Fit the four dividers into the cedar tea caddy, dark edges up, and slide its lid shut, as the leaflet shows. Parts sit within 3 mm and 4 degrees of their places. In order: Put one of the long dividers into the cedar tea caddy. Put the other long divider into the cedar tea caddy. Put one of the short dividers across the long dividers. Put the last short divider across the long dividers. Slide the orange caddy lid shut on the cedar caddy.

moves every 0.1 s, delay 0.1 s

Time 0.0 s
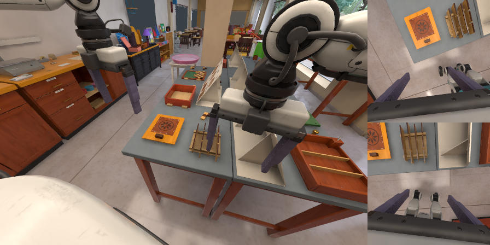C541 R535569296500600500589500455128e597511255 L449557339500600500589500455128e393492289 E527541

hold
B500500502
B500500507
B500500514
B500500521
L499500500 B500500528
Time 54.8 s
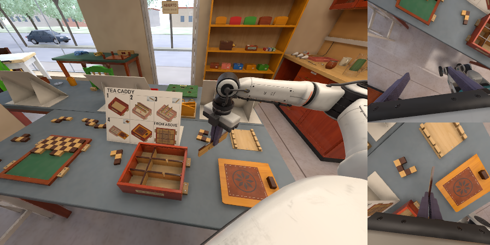C540 R528603337501600500568500427004e602537316 L382557248500600500588500548128e391492174 E471540

R459498485499482501500e468500520
R459499486500483500500e466500519
R458499486500483501500e464499517
R458499486500482501500e464498514
R459498486500482501500
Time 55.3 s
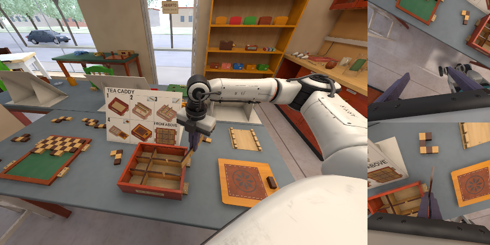C540 R507602329500600500588500452004e582536327 L382557248500600500588500548128e391492174 E471540

R459498486500483500500
R459498486500483500500
R460501486500483501500
R466506488500485501500
R475511491500489501500
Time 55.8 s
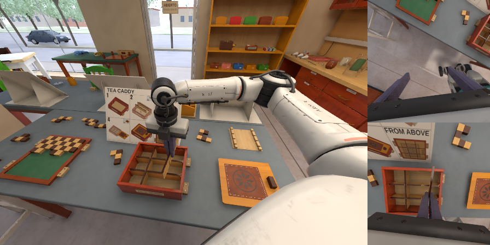C540 R486602322501600500598499482004e560537331 L382557248500600500588500548128e391492174 E471540

R487513495500494501500
R496511498
R499506500
hold
hold
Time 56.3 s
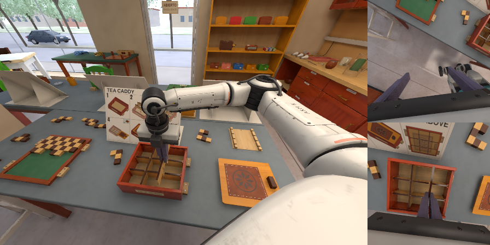C540 R482607321500600500599500487004e556539331 L382557248500600500588500548128e391492174 E471540

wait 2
R500503500501500500500
R500506501502500499500
R500511501
R500515500
R500515500
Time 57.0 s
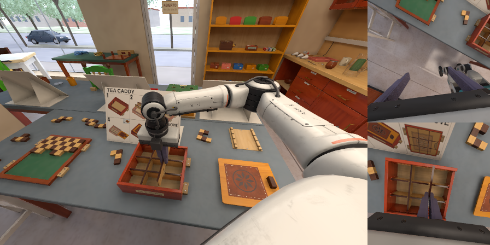C540 R482612321501600502599499487004e556541331 L382557248500600500588500548128e391492174 E471540

R500513500
R501515500
R500518500
R500520500
R500519500
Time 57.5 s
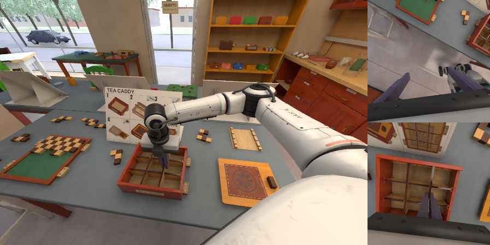C540 R482621321501600501599499487004e555545330 L382557248500600500588500548128e391492174 E471540

R500515500
R500509500
R500504500
hold
hold
R500503500501500500516
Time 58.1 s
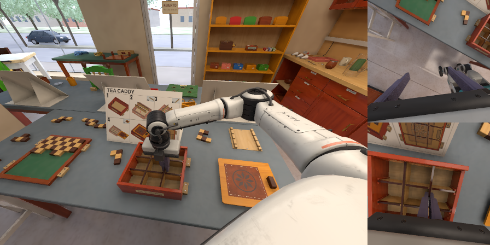C540 R482625321500600501599500487004e555547330 L382557248500600500588500548128e391492174 E471540

hold
hold
hold
hold
R500499500
hold
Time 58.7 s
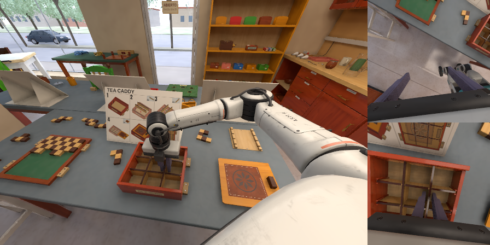C540 R482626321501600502599500487020e555548330 L382557248500600500588500548128e391492174 E471540

hold
R500490500
R500479500500500500520
R503467500
R509461499e511477502
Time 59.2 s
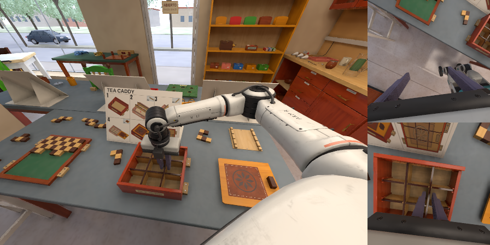C540 R483617321500600502599500487020e556544331 L382557248500600500588500548128e391492174 E471540

R525470497
R542484494
R550495494
R551501494499500500500
R551504493
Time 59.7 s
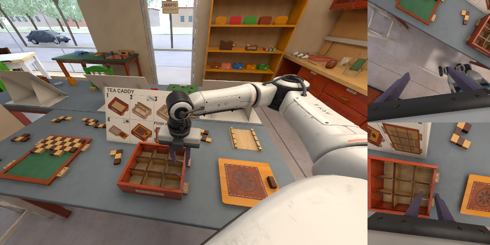C540 R507608318499600502599501487040e579538328 L382557248500600500588500548128e391492173 E471540

R552504493
R553504493
R552503493
R552503493499500499500
R552503493
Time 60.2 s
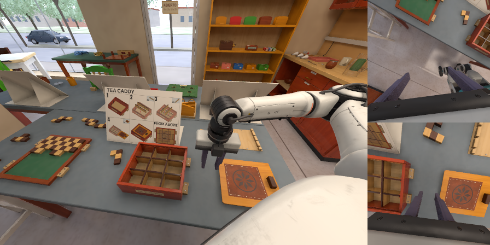C540 R533610314499600501599501487040e608539311 L382557248500600500588500548128e391492173 E471540

R552503493
R552503494
R552503494
R551503493
R552503493e521495438
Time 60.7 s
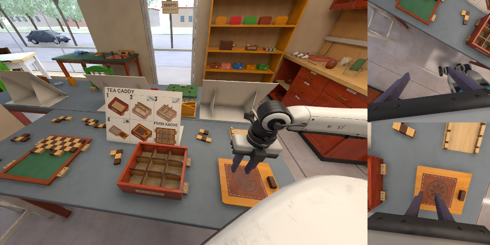C540 R562612310499600501599501487040e630535279 L382557248500600500588500548128e391492173 E471540

R552503494499501499500e515496439
R551504494e509495442
R548505493e503493450
R540510494e500495463
R529515496e499497478
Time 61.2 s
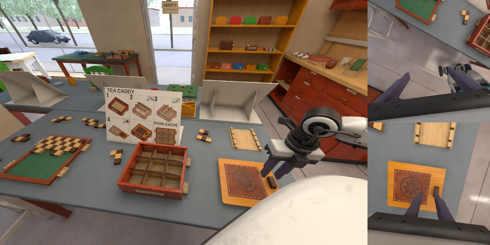C540 R588615307499600500599501487040e634533249 L382557248500600500588500548128e391492174 E471540

R516514499
R505511500
R500506500
hold
R500500500
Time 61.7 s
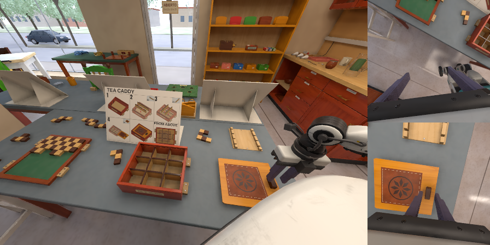C540 R592620307500600500599500487040e634532247 L382557248500600500588500548128e391492174 E471540

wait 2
R499507500
R497514500
R498516500
R500514500
R500510500
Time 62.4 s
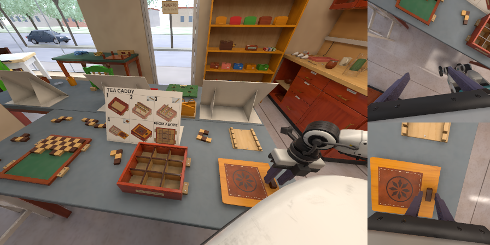C540 R591625306500600500599500486040e634532251 L382557248500600500588500548128e391492173 E471540

R500506500
R500503500
hold
hold
R500500500500500500460
hold
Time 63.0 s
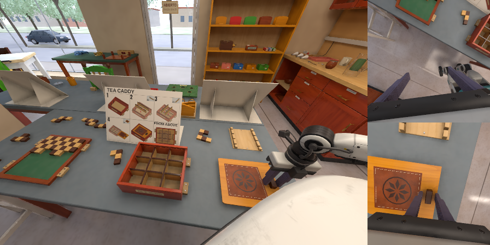C540 R591628307500600500599500487040e634532252 L382557248500600500588500548128e391492174 E471540

hold
hold
hold
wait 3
R500494500e500503496
R499487500e500504493
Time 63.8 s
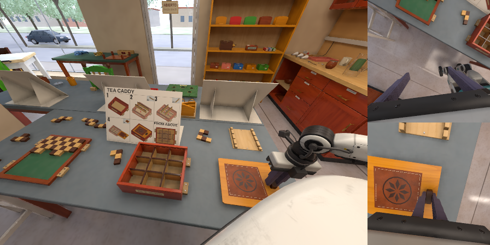C540 R592628306500600500599500487019e634532251 L382557248500600500588500548128e391492173 E471540

R496480500
R491476501
R481478502
R471484503
R465491505
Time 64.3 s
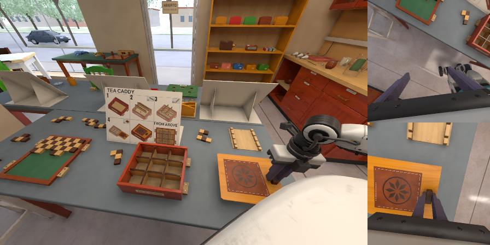C540 R583616307501600500599499487019e634533255 L382557248500600500588500548128e391492174 E471540

R461497505
R461499505
R464499505
R469500504
R474500503
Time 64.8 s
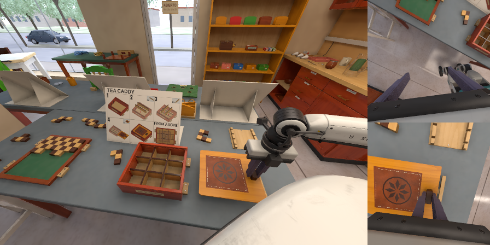C540 R565616310501600500599499486019e630536279 L382557248500600500588500548128e391492173 E471540

R479499502
R483499502
R489500502
R493500501
R496499500
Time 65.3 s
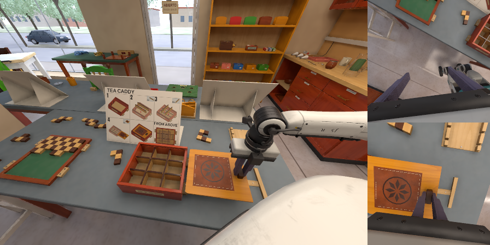C540 R556616311501600500599499487019e626537288 L382557248500600500588500548128e391492173 E471540

R498499500
R499499500500500501500
hold
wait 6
R498499501
R497499501501500501500
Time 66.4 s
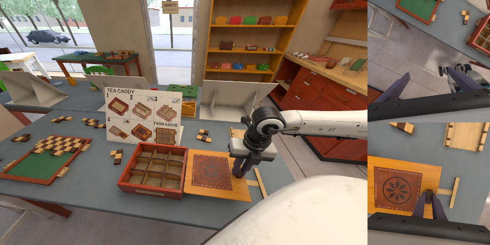C540 R555616311500600500599500487019e626537289 L382557248500600500588500548128e391492174 E471540

R496499501
R497500500
R497500500
R497500500
R496500501
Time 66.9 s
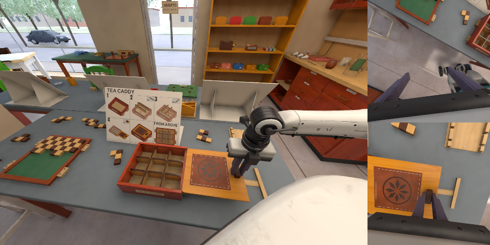C540 R553616311500600501599500487019e625537291 L382557248500600500588500548128e391492173 E471540

R495500501
R495499501
hold
hold
hold
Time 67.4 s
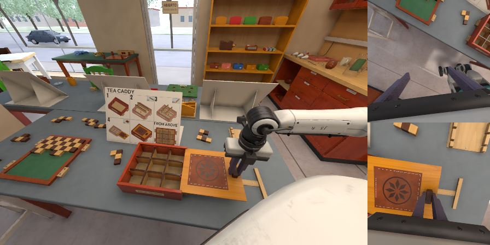C540 R552616312500600500599500487019e624538293 L382557248500600500588500548128e391492173 E471540

R493500501
R485500502
R481499502
R478499502
R470499504e474501531
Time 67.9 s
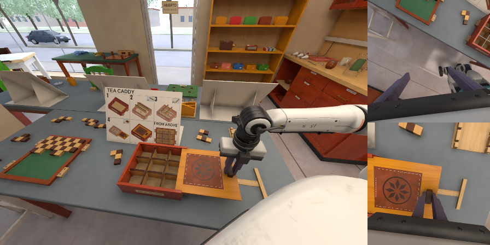C540 R545616312500600501599500487019e617539302 L382557248500600500588500548128e391492173 E471540

R464500505
R460500505
R459500505500500501500
R459499505
R460499505
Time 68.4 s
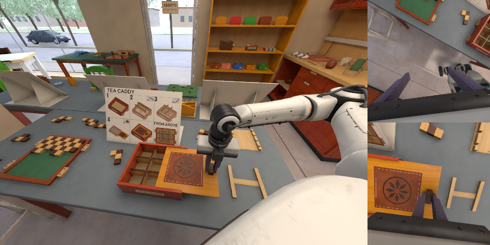C540 R522616315500600500599500487019e596540320 L382557248500600500588500548128e391492173 E471540

R460500505
R460500505
R463499505e462497513
R468499504e468498509
R477500503e478502505
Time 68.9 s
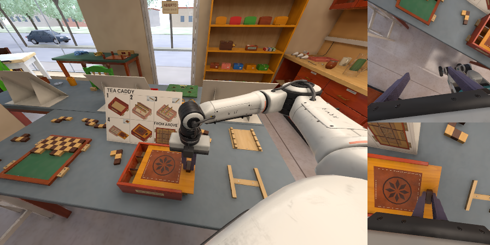C540 R503615318501600500599499487019e575540329 L382557248500600500588500548128e391492173 E471540

R485500502e488500503
R490499502
R492499501
R496499501
hold
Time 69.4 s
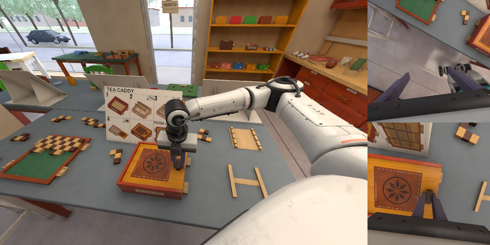C540 R496615319500600500599500487019e570540330 L382556248500600500588500548128e391492174 E471540

hold
R499500500500500500521
hold
hold
hold
